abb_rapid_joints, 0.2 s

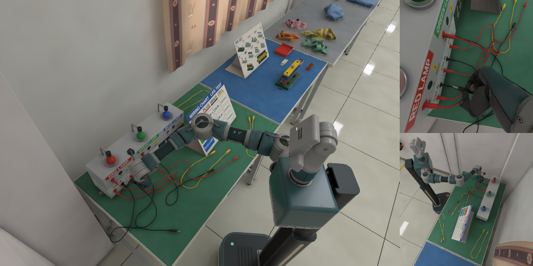R joints 89 21 -108 62 -98 78 12, 700 -140 136, 61 12 -78, -61 -57 -56, 1, tips 18 35 106, 19 56 107, 7 45 63, -10 43 56, -22 42 51. Torso joints 749. Base. Camera 403 467 1249, 0 -65 -76, -100 -5 5
MoveAbsJ [88.6,21.1,-107.8,61.6,-98.5,77.5,11.9], vmax, fine, tool0;
g_MoveTo 0.8;
Set_thumb [18.4,34.7,106.0];
Set_index [18.7,56.2,107.5];
Set_middle [6.8,44.8,63.0];
Set_ring [-10.4,43.0,55.9];
Set_little [-22.0,41.6,50.5];
Set_torso [748.6];
Set_base [0.0,0.0,0.0];

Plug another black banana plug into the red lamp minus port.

MoveAbsJ [87.1,20.3,-108.3,56.1,-100.7,72.8,3.6], vmax, fine, tool0;
g_MoveTo 0.0;
Set_thumb [19.4,43.7,102.0];
Set_index [19.7,48.2,103.5];
Set_middle [6.8,44.3,63.3];
Set_ring [-10.8,42.5,55.6];
Set_little [-21.6,41.6,50.5];
Set_base [0.1,0.0,0.0];
